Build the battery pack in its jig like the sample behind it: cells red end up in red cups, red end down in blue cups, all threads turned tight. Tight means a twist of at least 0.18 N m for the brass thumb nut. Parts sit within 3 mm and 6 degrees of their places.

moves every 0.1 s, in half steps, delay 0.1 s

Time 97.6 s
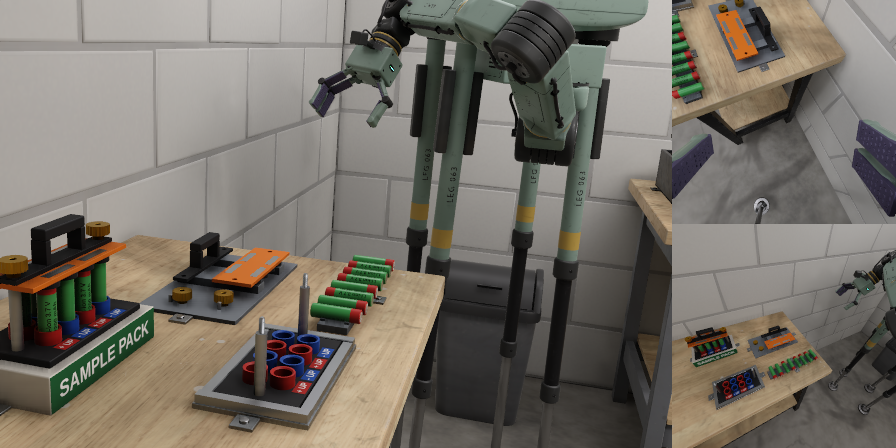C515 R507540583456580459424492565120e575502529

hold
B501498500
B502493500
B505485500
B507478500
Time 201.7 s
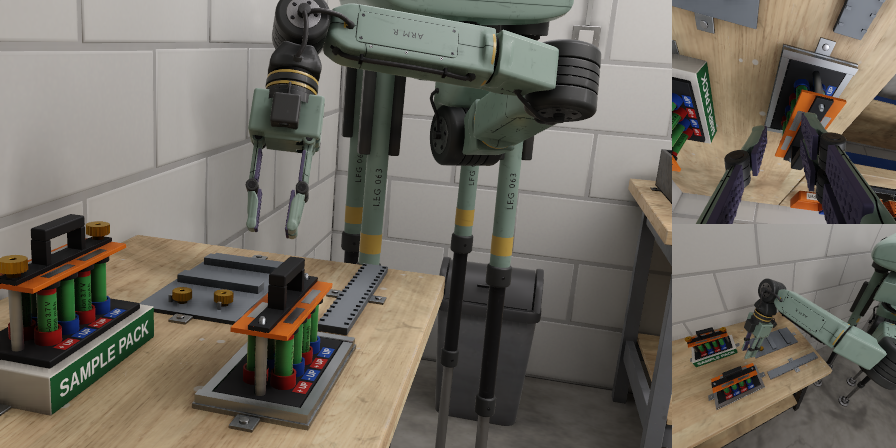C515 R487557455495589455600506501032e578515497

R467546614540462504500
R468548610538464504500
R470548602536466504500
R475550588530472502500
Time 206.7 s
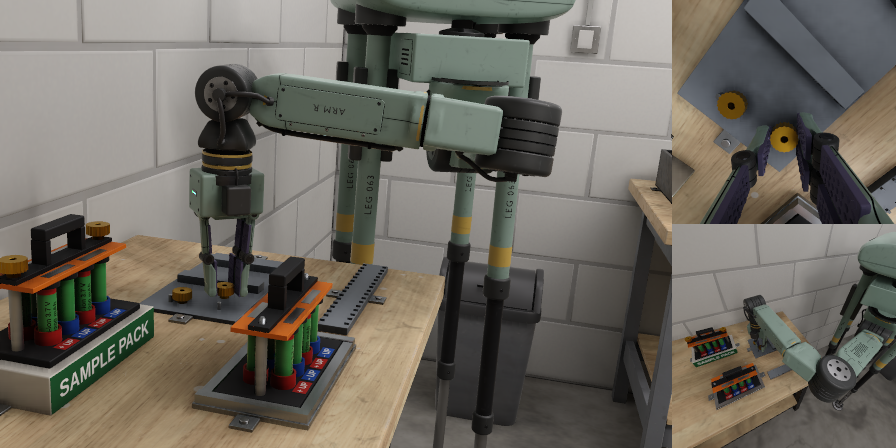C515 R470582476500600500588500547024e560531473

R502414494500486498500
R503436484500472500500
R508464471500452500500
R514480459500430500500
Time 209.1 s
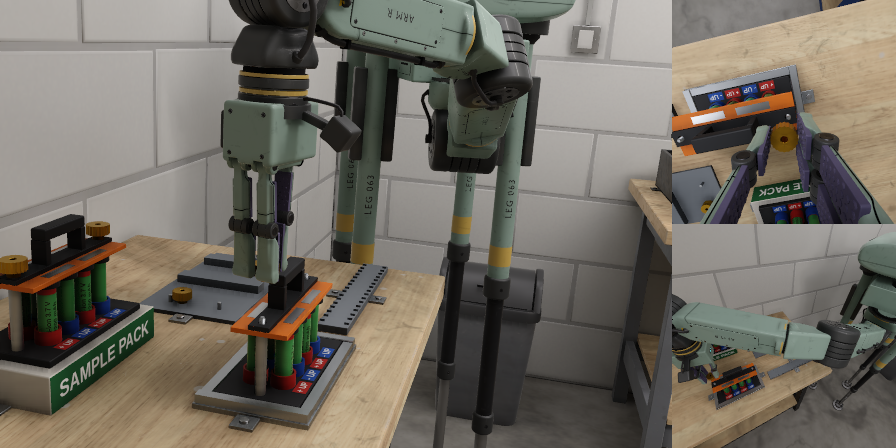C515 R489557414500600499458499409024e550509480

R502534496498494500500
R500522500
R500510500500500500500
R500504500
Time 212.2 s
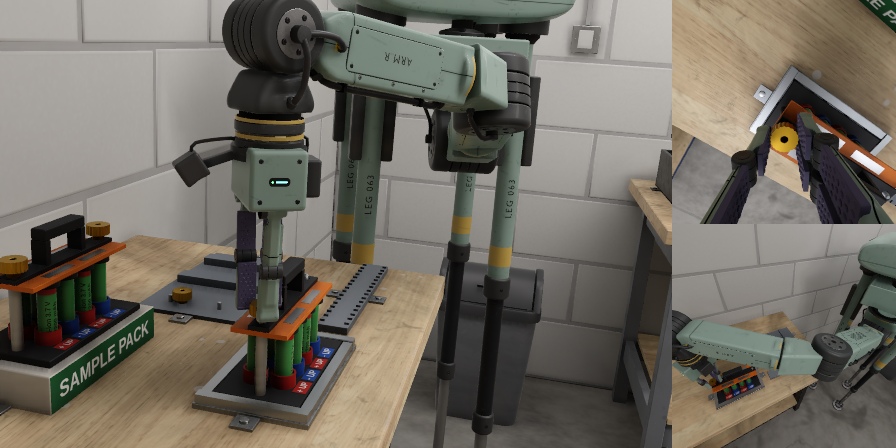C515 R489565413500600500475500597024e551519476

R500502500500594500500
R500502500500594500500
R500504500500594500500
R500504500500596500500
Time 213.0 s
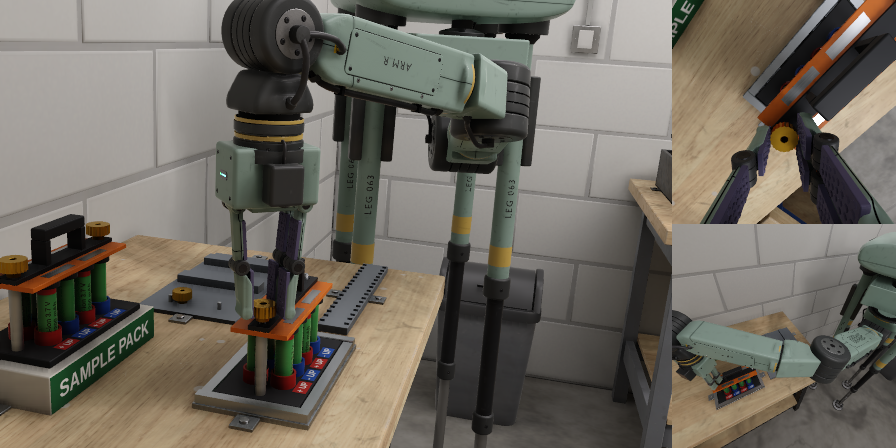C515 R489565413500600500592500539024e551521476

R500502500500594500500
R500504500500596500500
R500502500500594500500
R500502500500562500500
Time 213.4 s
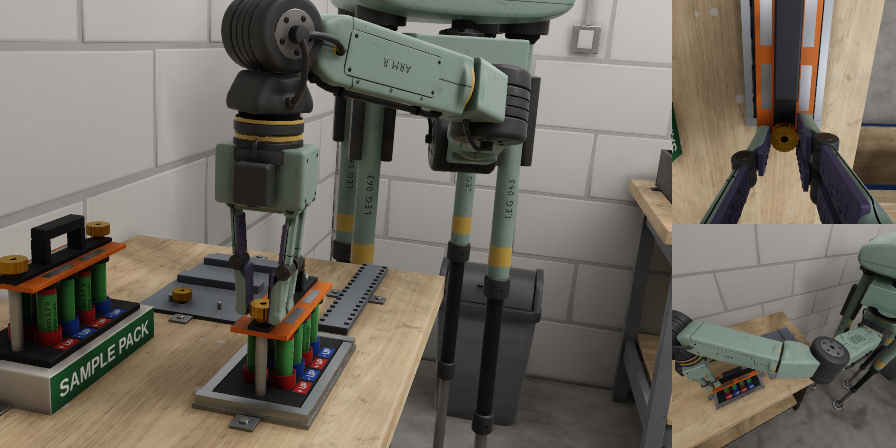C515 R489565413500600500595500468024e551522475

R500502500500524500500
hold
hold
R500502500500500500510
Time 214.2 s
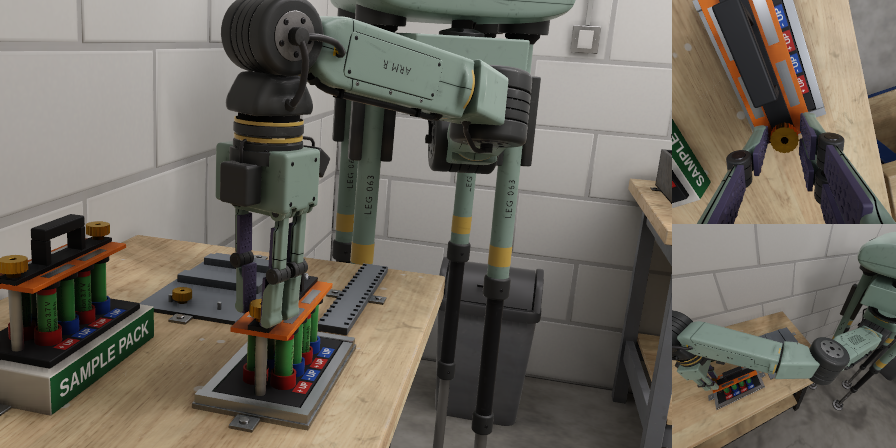C515 R489566413500600500582500443030e551523475

R500500500500436500500
R500500500500400500500
R500500500500388500500
R500500500500382500500
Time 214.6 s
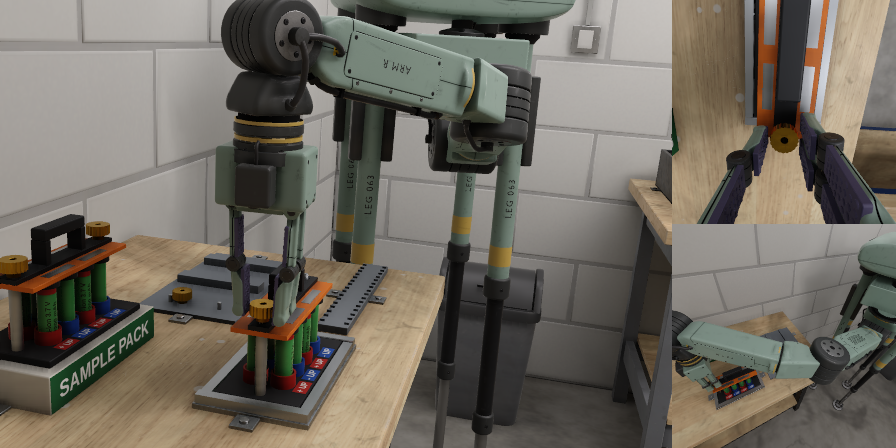C515 R489566413500600500600500493030e551522475

R500500498500386500500
R500500498500384500500
R500500500500382500500
R500500500500384500500
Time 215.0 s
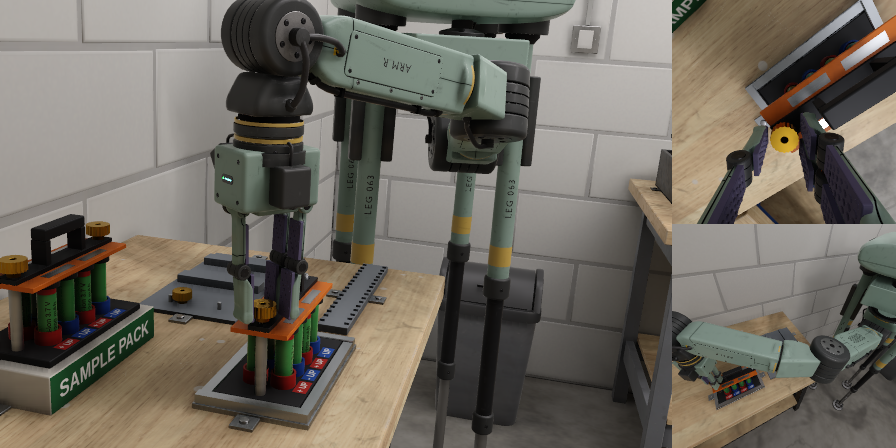C515 R489566413500600500569500572030e551521476

R500500500500386500500
R500500500500382500500
R500500500500386500500
R502500500500382500500
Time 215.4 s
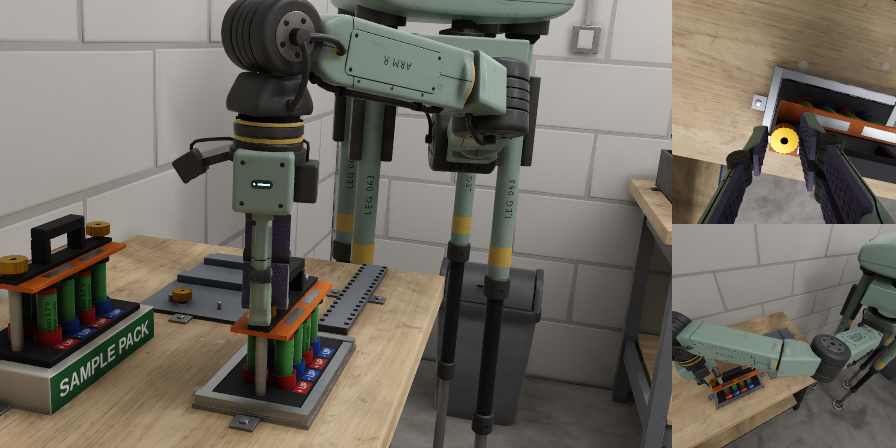C515 R488566413500600500491500600030e551520476

R502500500500382500500
R500500500500382500500
R500498500500382500500
R500498500500384500500
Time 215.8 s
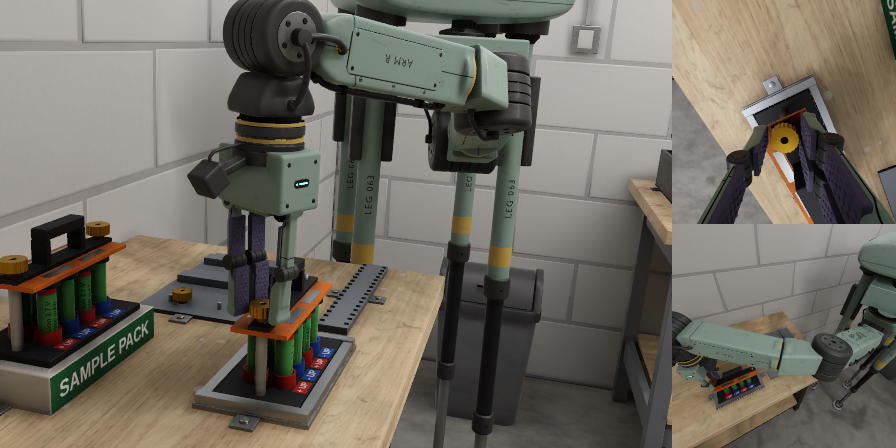C515 R489566413500600500418500557030e551519476

R500500502500384500500
R500502502500384500500
R500500500500384500500
R500500500500386500500
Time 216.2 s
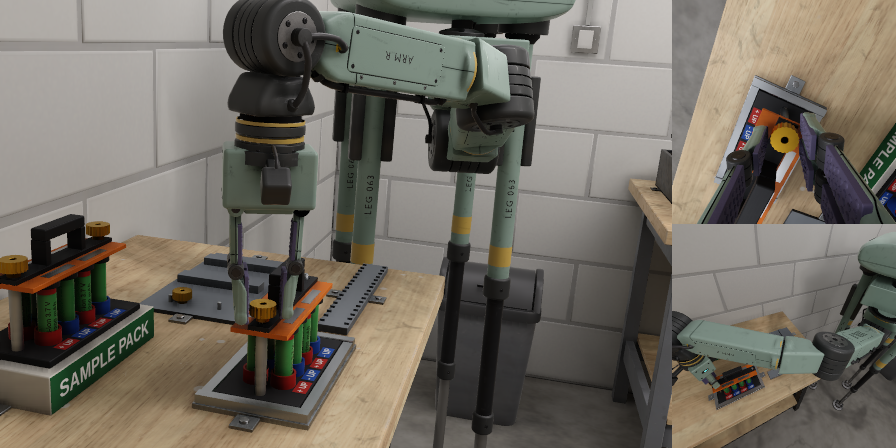C515 R489566413500600500404500473030e552517477

R500500500500384500500
R500500500502384500500
R500500500502384500500
R500500500500384500500
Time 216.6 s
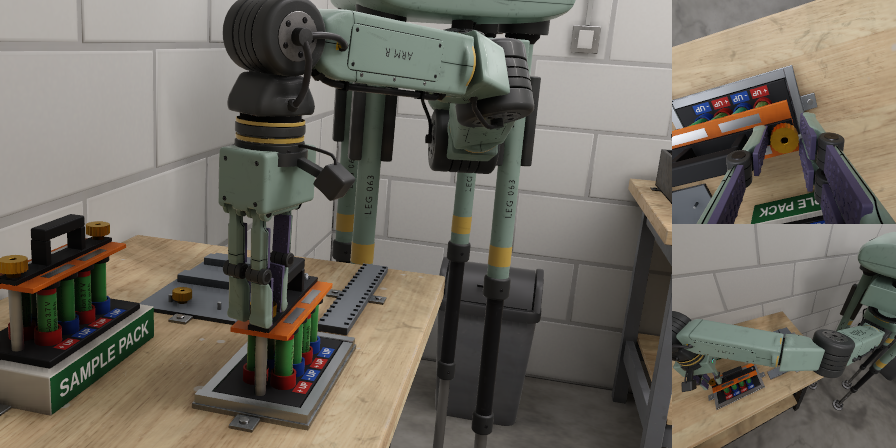C515 R489566413500600500459500409030e551516477

R498500500500386500500
R500498500500404500500
R500500500500446500500
R500500500500482500500
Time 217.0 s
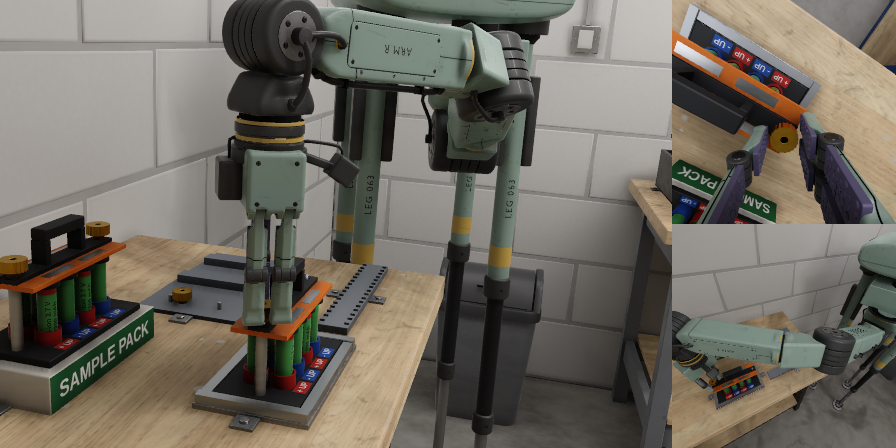C515 R489566413500600500532500405030e550514478

hold
hold
R500500500500502500488
hold
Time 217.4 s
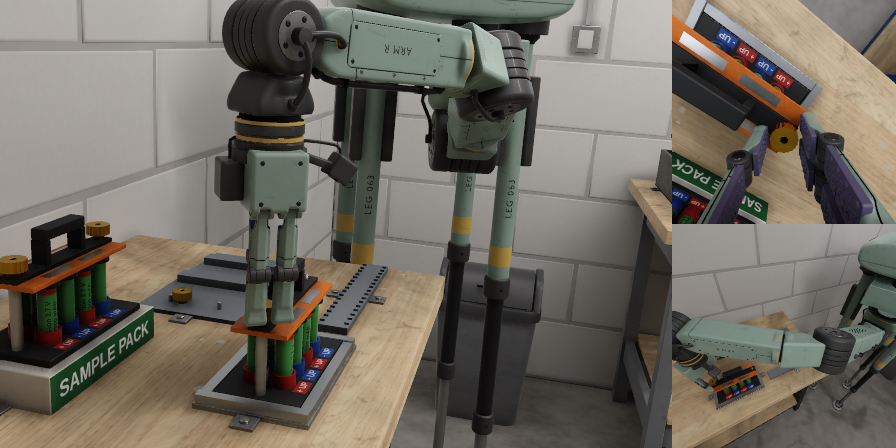C515 R489566413500600500535500406030e550514478

hold
hold
hold
hold
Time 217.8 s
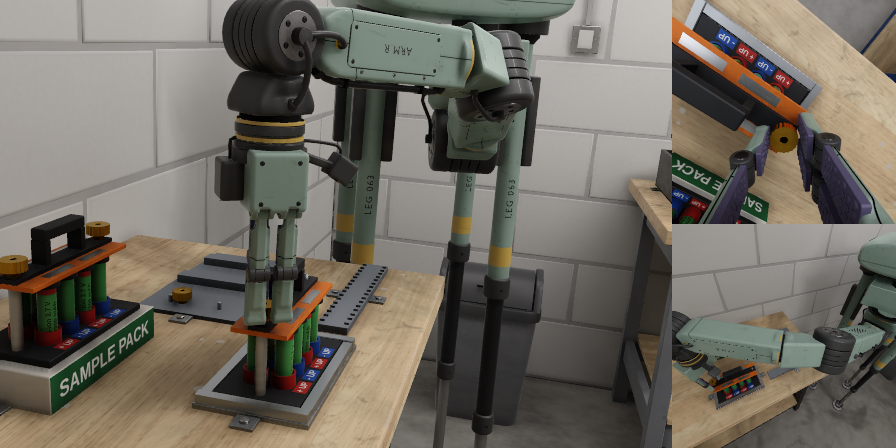C515 R489566413500600500535500406025e550514478

hold
hold
hold
R500500500500500500490
R500500500500518500500
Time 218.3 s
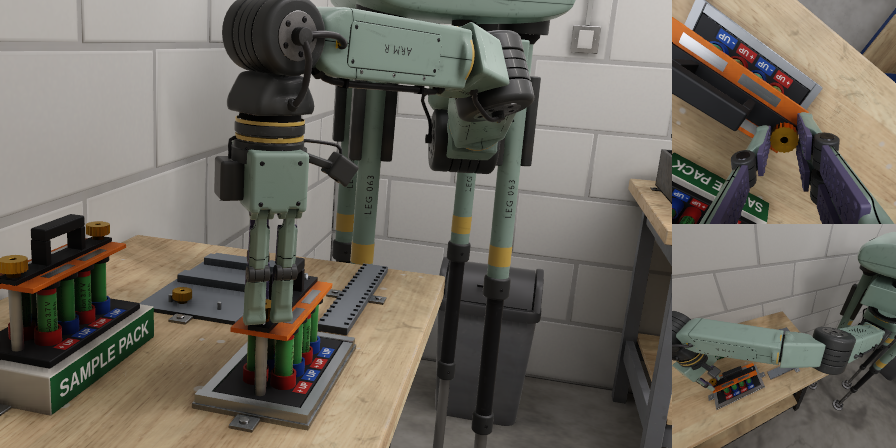C515 R489566413500600500535500406024e550514478

R500500500500562500500
R500500500500598500500
R500500500500614500500
R500500500500616500500
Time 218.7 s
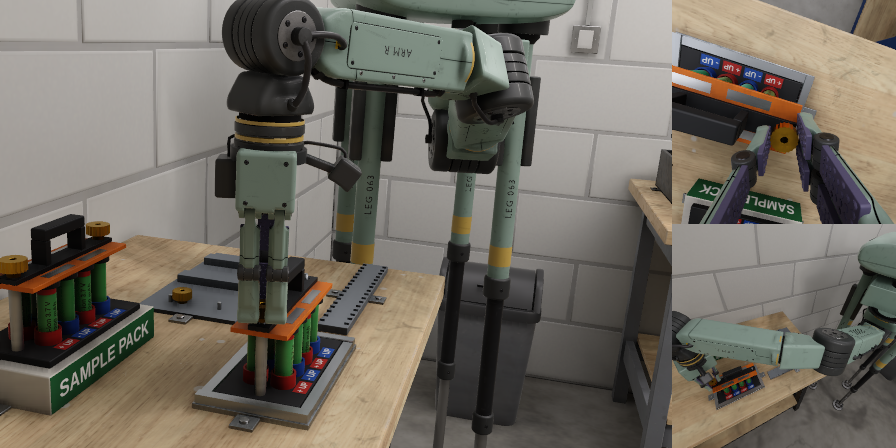C515 R489566413500600500494500400024e551515478

R500500500500614500500
R500500500500614500500
R500500500500616500500
R500500500500618500500
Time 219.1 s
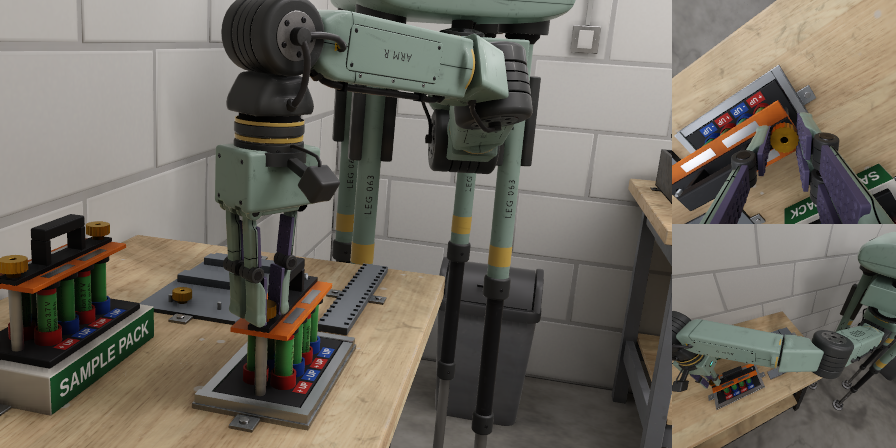C515 R489566413500600500420500440024e551517477

R500500500500616500500
R500500500500614500500
R500502500500614500500
R500502500500614500500
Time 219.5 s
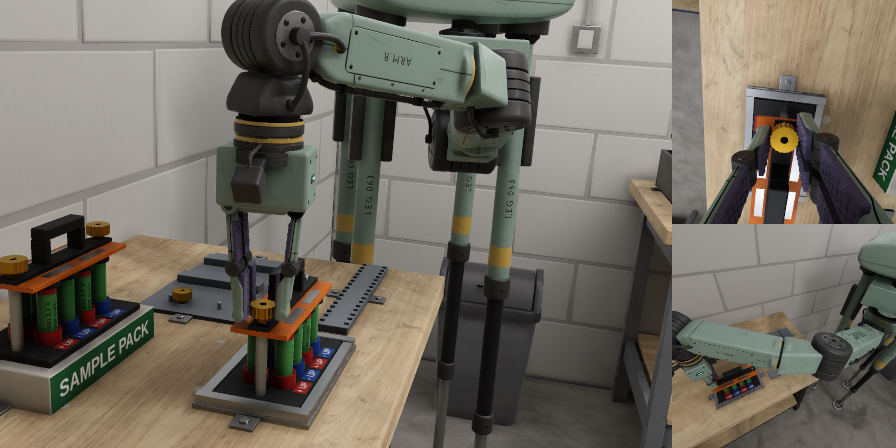C515 R489566413500600500403500524024e551518476

R500502500500614500500
R500502500500616500500
R500502500500614500500
R500502500500616500500
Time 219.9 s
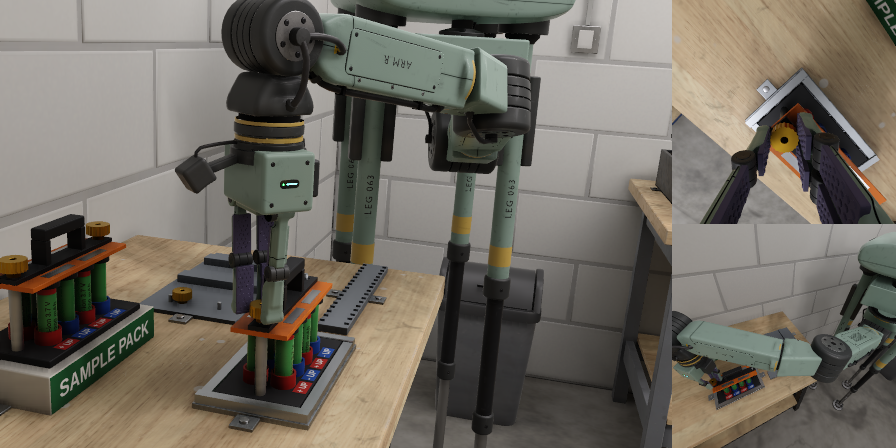C515 R489566413500600500456500590024e551520476

R500502500500618500500
R500502500500616500500
R500502500500616500500
R500502500500616500500
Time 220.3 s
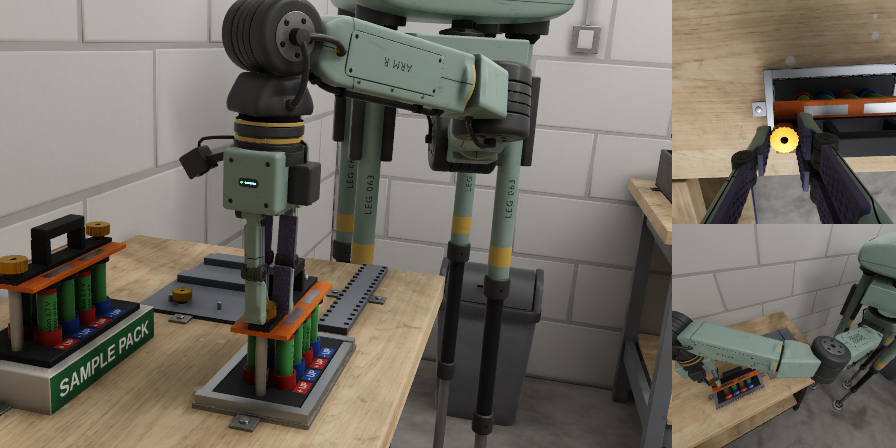C515 R489566413500600500540500592024e551521476

R500502500500618500500
R500502500500616500500
R500502500500618500500
R500502500500614500500
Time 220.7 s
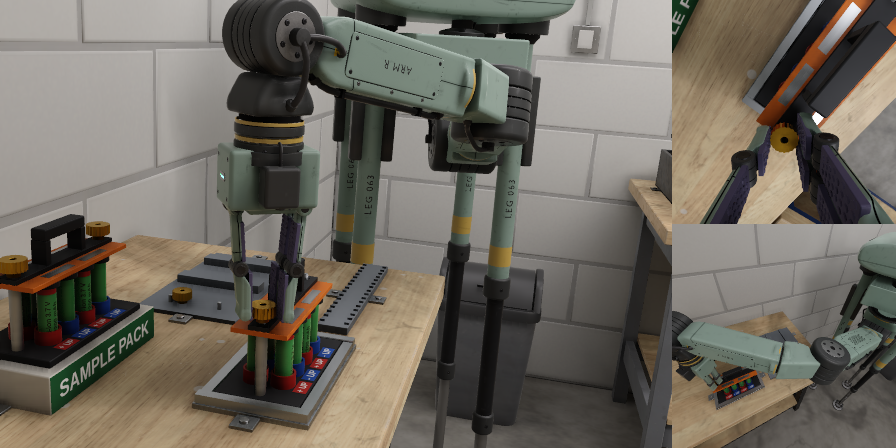C515 R489566413500600500596500527024e551522475

R500502500500616500500
R500502500500596500500
R500502500500556500500
hold
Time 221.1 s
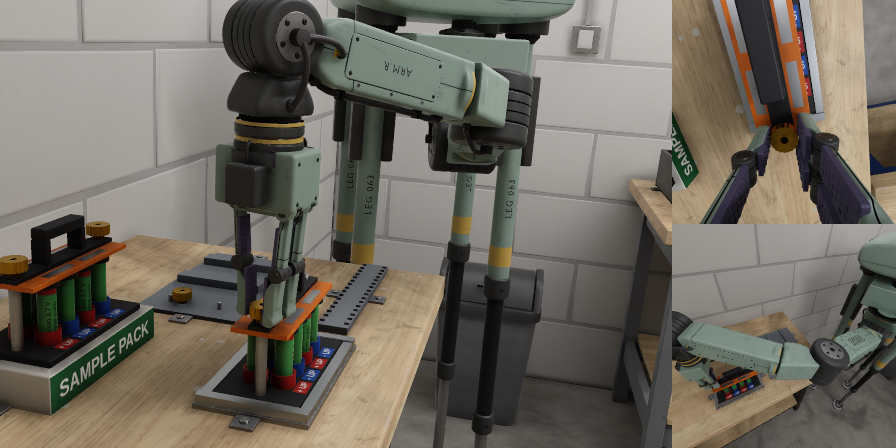C515 R489566413500600500586500449024e551523475

hold
R500502500500500500510
R500502500500500500506
hold
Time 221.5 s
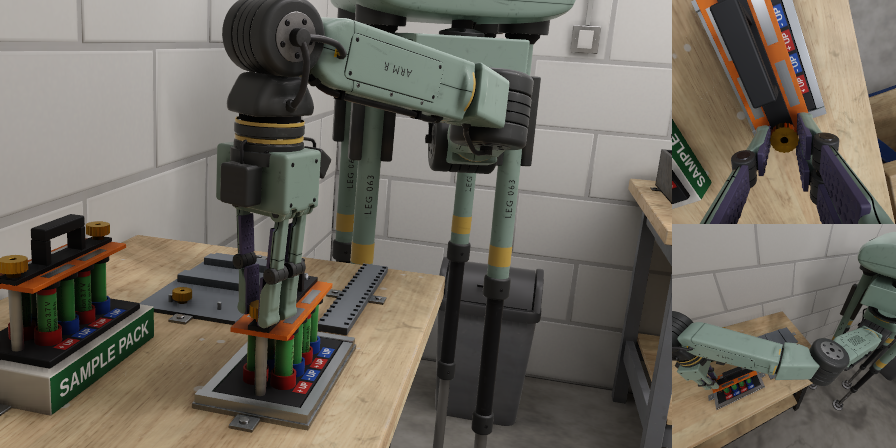C515 R489566413500600500582500442024e551523475

R500500500500498500500
R500498500500496500500
R500498500500460500500
R500500500500414500500
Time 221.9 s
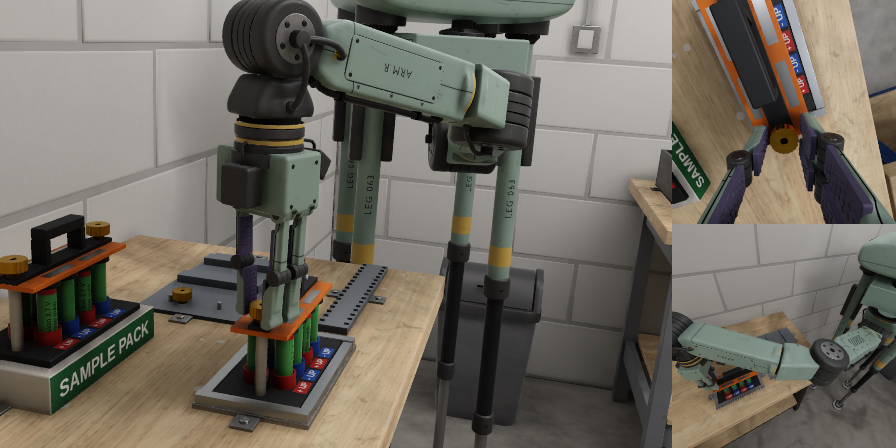C515 R489566413500600500582500443030e551523475

R500500500500390500500
R500500500500384500500
R500500500500384500500
R500500500500382500500
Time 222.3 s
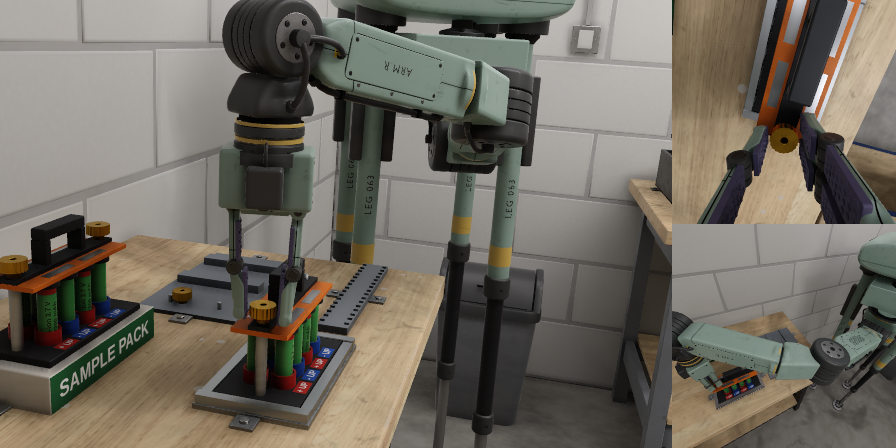C515 R489566413500600500599500513030e552523475

R500500500500382500500
R500500500500384500500
R500500498500386500500
R500500498500384500500
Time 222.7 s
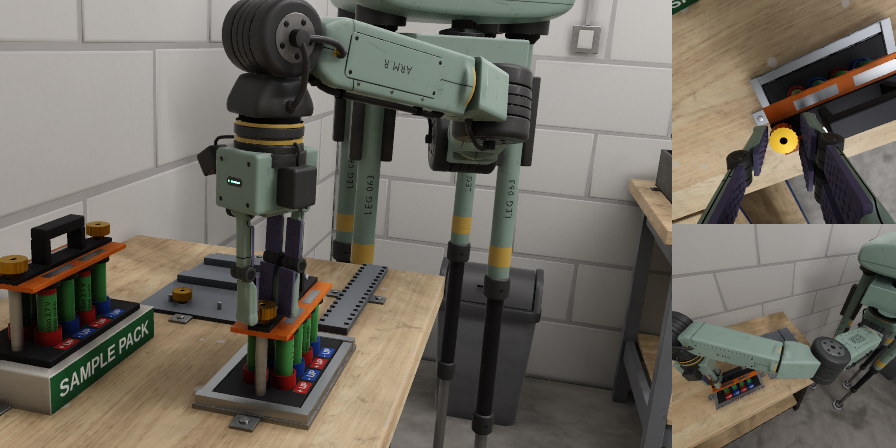C515 R489566413500600500553500585030e552522475

R500500500500382500500
R500500500500384500500
R502498500500384500500e502486504
R500500500500384500500
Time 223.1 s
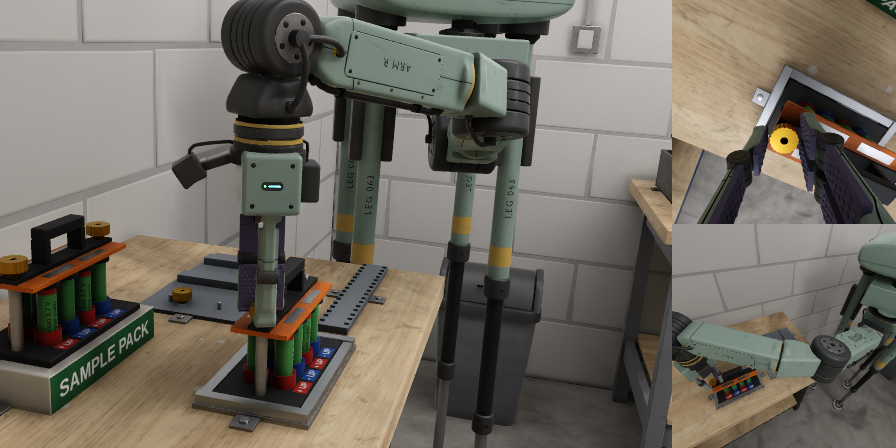C515 R489566413500600500469500595030e551521476

R500500500500382500500
R500500500500384500500
R502500500500384500500
R500500502500384500500
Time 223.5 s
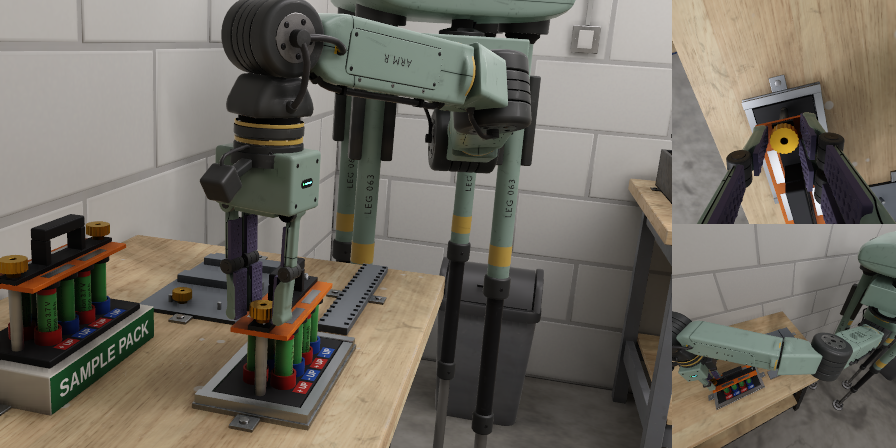C515 R489566413500600500407500538030e551518476

R500500502500382500500
R500500500500384500500
R500500500500382500500
R498500500500386500500
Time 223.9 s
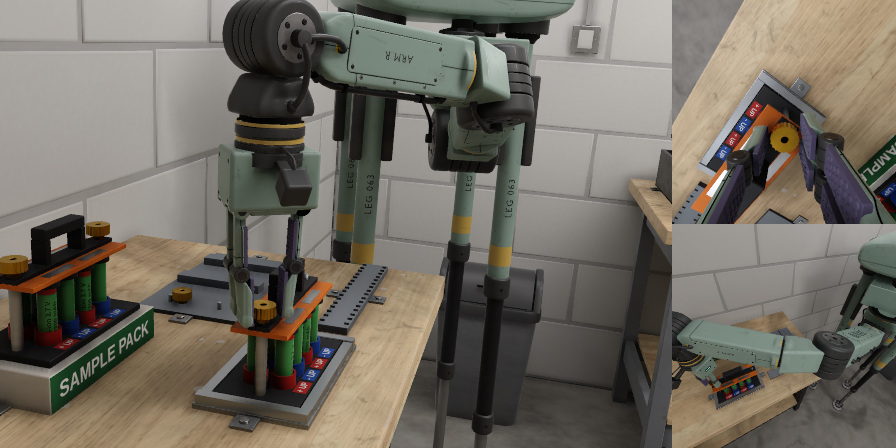C515 R489566413500600500412500452030e551517477

R500500500500386500500
R500500500500384500500
R500500502500382500500
R498500500500390500500
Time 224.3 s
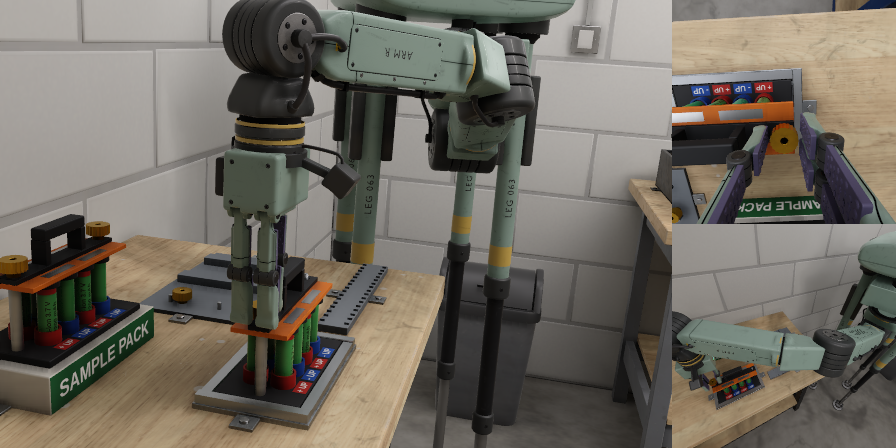C515 R489566413500600500480500402030e551515478

R500500500500424500500
R500500500500470500500
hold
hold
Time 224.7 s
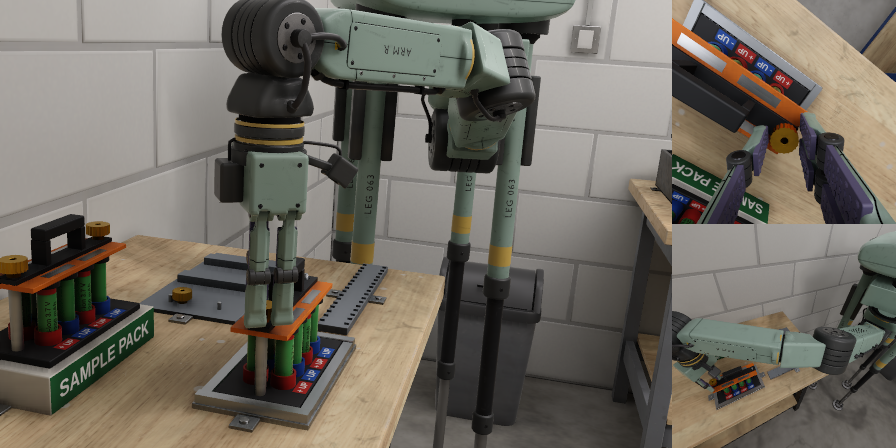C515 R489566413500600500535500406030e551513478

R500500500500500500488
hold
hold
hold
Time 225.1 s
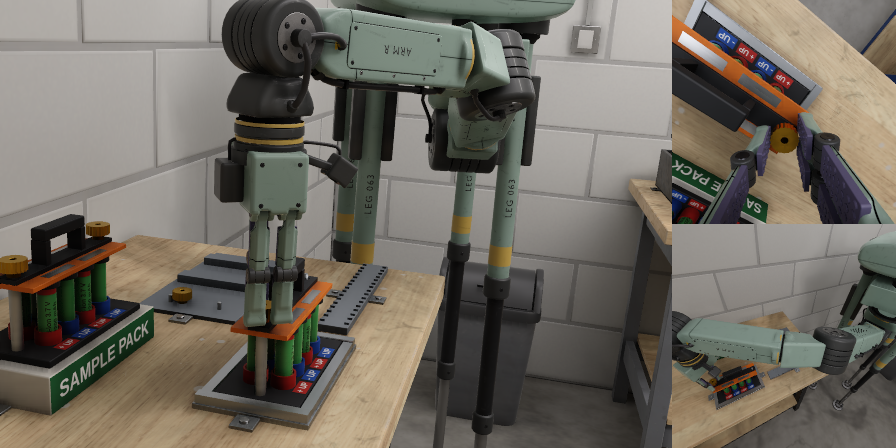C515 R489566413500600500535500407025e551513478

hold
hold
R500500500500504500490
R500500500500540500500
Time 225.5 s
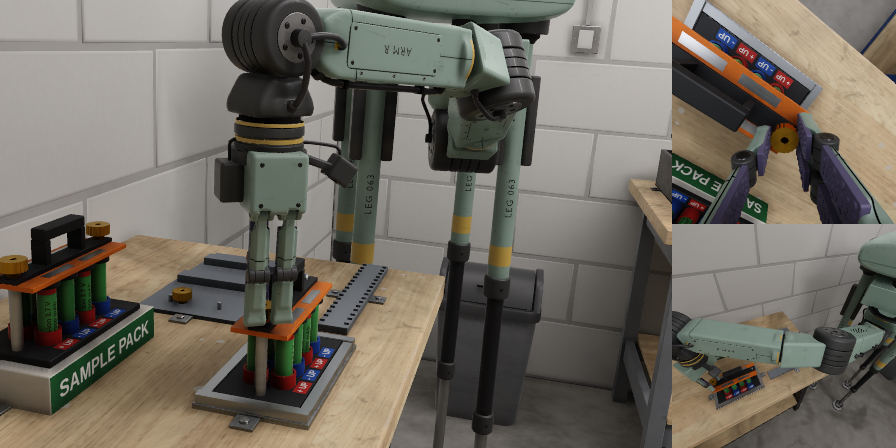C515 R489566413500600500535500406024e551513478

R500500500500586500500
R500500500500610500500
R500500500500616500500
R500500500500614500500
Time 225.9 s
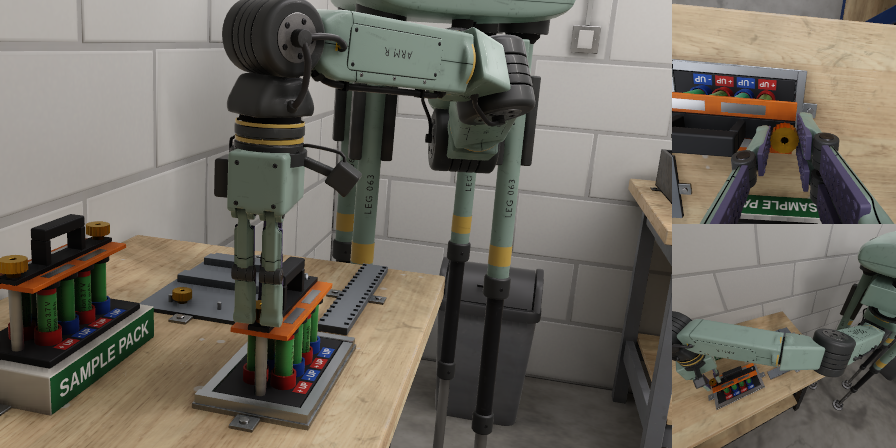C515 R489566413500600500472500404024e551515478

R500500500500614500500
R500500500500618500500
R500500500500618500500
R500500500500616500500
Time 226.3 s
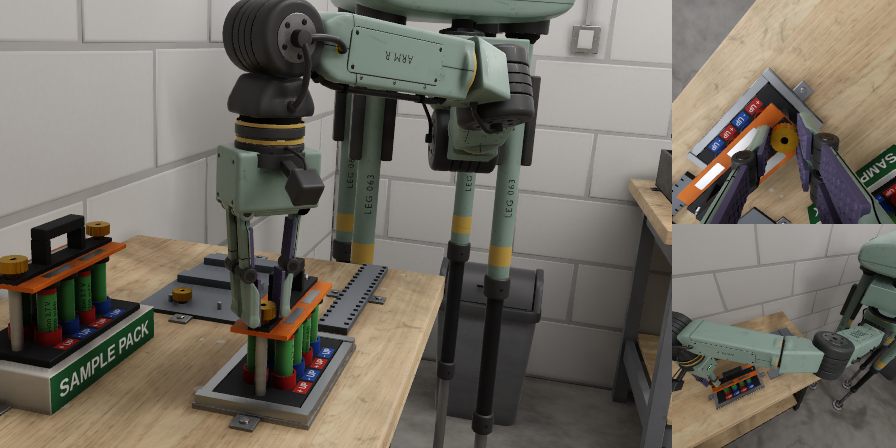C515 R489566413500600500408500460024e551517477

R500500500500614500500
R500500500500618500500
R500500500500618500500
R500500500500616500500
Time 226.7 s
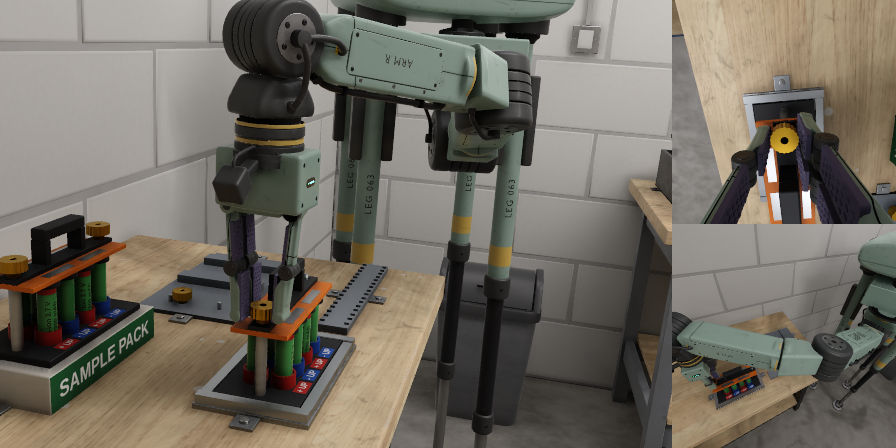C515 R489566413500600500410500544024e551519476

R500500500500614500500
R500500500500616500500
R500500500500616500500
R500500500500618500500
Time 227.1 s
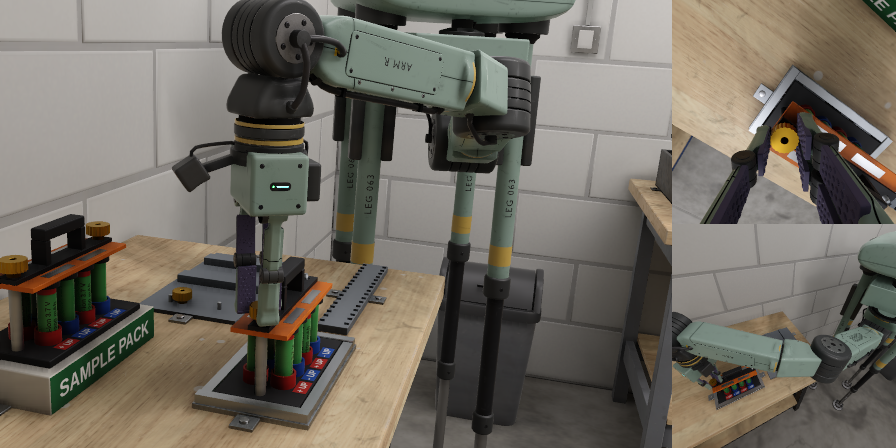C515 R489566413500600500477500597024e551520476

R500500500500614500500
R500500500500614500500
R500500500500618500500
R500500500500616500500
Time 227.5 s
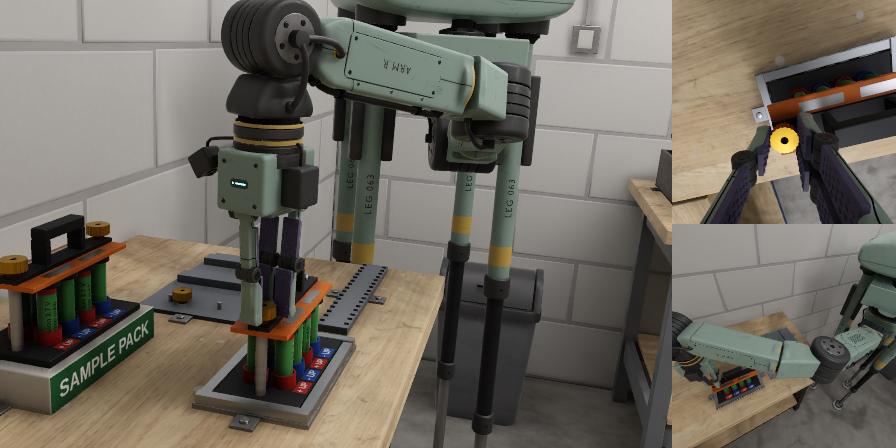C515 R489566413500600500559500580024e551521475

R500500502500614500500
R500500502500616500500
R500500500500618500500
R500500500500616500500
